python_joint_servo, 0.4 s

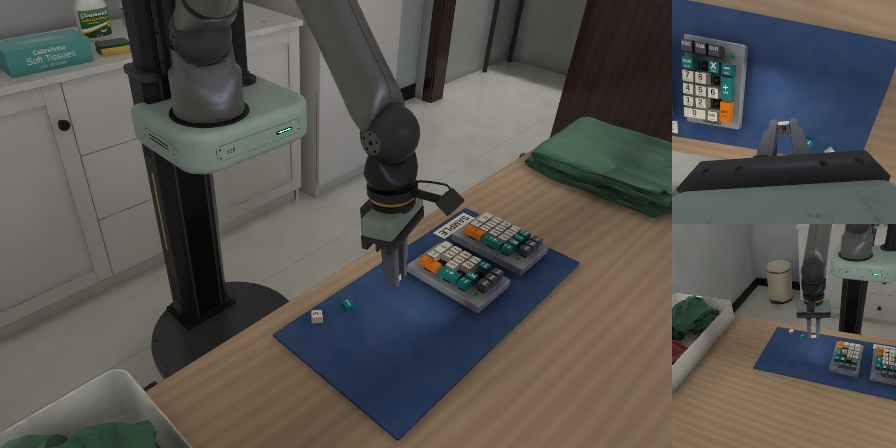R joints 15 43 10 99 -8 32 -16, 604 -58 70, 13 3 -99, 26 -97 0, 16. Torso joints 522. Base. Camera 978 -572 596, -57 59 -57, 70 71 2
arm.servo_j([0.254, 0.745, 0.179, 1.725, -0.132, 0.559, -0.286])
arm.gripper.move(0.016)
torso.move(0.522)
base.move(0.000, 0.000, 0.000)

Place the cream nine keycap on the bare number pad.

arm.servo_j([-0.011, 0.799, 0.071, 1.589, -0.080, 0.618, 0.071])
arm.gripper.move(0.007)
